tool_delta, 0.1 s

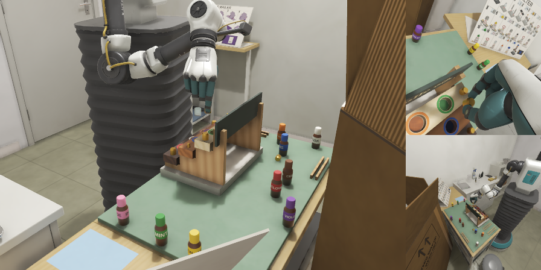R 12 300 786, 0 100 0, -7 0 -100, 3, tips 15 35 124, 16 61 125, 7 45 63, -10 42 56, -22 42 51. Base. Camera 513, 0 43 90, 100 0 0

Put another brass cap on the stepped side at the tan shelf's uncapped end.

R460515534500500500497t501510497i502490497m500500501r500500500l501499500
